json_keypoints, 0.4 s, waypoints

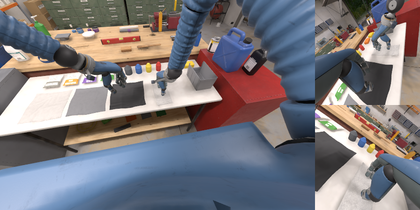R 686 -162 844, 1 0 -100, 100 2 1, 62, tips 26 31 198, 37 119 200, 7 119 200, -22 119 194. L 639 149 970, 1 0 -100, -71 71 -1, 43, tips 27 -41 198, 37 -109 200, 7 -109 200, -22 -110 194. Camera 94 -12 1474, 57 -11 -81, -19 -98 0
{"right": {"points": [685.6, -161.8, 963.6, 645.1, -163.0, 843.4, 727.3, -161.4, 843.8], "thumb": [25.8, 30.6, 197.8], "index": [36.9, 118.8, 200.0], "middle": [6.8, 118.8, 199.8], "ring": [-22.1, 119.5, 193.7]}, "left": {"points": [638.6, 149.0, 1089.8, 617.3, 171.0, 969.6, 661.5, 126.6, 970.0], "thumb": [26.6, -40.6, 198.0], "index": [37.0, -109.1, 199.6], "middle": [6.9, -109.1, 199.5], "ring": [-22.1, -109.9, 193.7]}}

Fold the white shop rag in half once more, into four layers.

{"right": {"points": [684.8, -162.1, 953.6, 645.4, -162.8, 833.2, 726.7, -161.4, 834.0], "thumb": [25.9, 30.3, 197.8], "middle": [6.9, 118.2, 199.7], "ring": [-22.0, 119.0, 193.7]}, "left": {"points": [637.8, 148.6, 1090.3, 616.5, 170.6, 970.2, 660.5, 126.4, 970.5], "thumb": [26.9, -40.7, 198.0], "index": [37.0, -109.3, 199.5], "middle": [6.9, -109.7, 199.5], "ring": [-22.0, -110.3, 193.6]}}
